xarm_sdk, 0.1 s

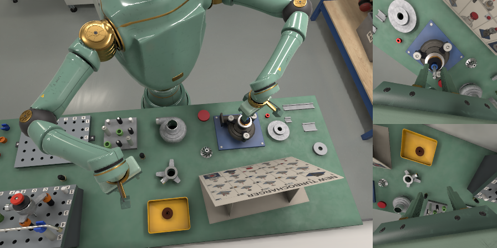R 460 -403 256, 0 0 -100, 0 -100 0, 58. L 482 113 164, 0 0 -100, 1 -100 0, 30. Base. Camera 683 -345 1014, -33 25 -91, 58 81 1
right.set_servo_cartesian([460.4, -402.6, 256.0, 179.8, 0.0, -0.1])
right.set_gripper_position(447)
left.set_servo_cartesian([482.0, 113.1, 164.3, 179.9, 0.2, 0.7])
left.set_gripper_position(230)
base.move(0.0, 0.0, 0.0)

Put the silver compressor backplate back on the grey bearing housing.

right.set_servo_cartesian([460.1, -402.7, 256.1, 179.8, 0.1, -0.1])
left.set_servo_cartesian([482.3, 115.2, 212.8, 179.9, 0.3, 0.7])
left.set_gripper_position(516)
base.move(0.1, 0.0, 0.0)
